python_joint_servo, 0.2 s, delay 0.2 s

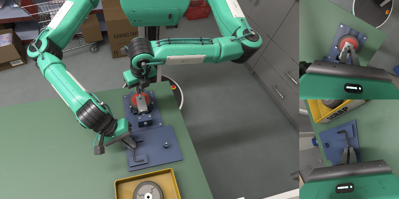R joints 64 34 -70 78 -93 63 30, 715 -123 28, 16 52 -84, 15 -85 -50, 5. L joints 79 8 -81 90 88 -96 106, 520 -85 120, -14 -5 -99, -42 91 1, 12. Torso joints 653. Base. Camera 982 -71 673, -60 3 -80, 5 100 1
right.servo_j([1.121, 0.586, -1.217, 1.355, -1.618, 1.095, 0.516])
right.gripper.move(0.005)
left.servo_j([1.383, 0.137, -1.407, 1.564, 1.531, -1.675, 1.851])
left.gripper.move(0.012)
torso.move(0.653)
base.move(0.000, 0.000, 0.000)

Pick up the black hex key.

right.servo_j([1.160, 0.615, -1.196, 1.408, -1.603, 1.129, 0.482])
right.gripper.move(0.000)
left.servo_j([1.384, 0.137, -1.406, 1.566, 1.531, -1.676, 1.854])
left.gripper.move(0.000)
